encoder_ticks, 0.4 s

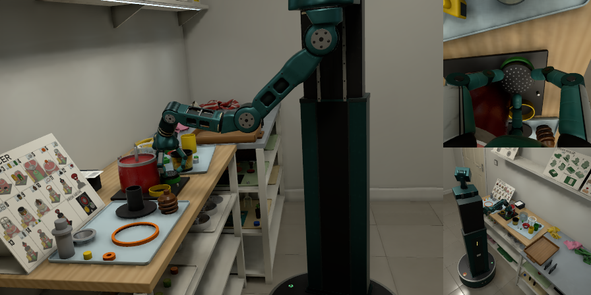R joints 76 40 64 -23 -71 -144, 173 -561 828, 0 0 -100, 37 93 0, 54, tips 0 -35 145, 31 18 146, -31 18 146. Torso joints 633. Base. Camera 1458 301 1320, -87 -43 -26, -42 90 -9
2918,2503,2778,1785,1240,413,54,0,-35,145,31,18,146,-31,18,146,633,0,0,2048

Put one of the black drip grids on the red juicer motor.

2919,2498,2774,1784,1248,416,39,0,-24,140,21,7,141,-21,6,140,633,0,0,2048
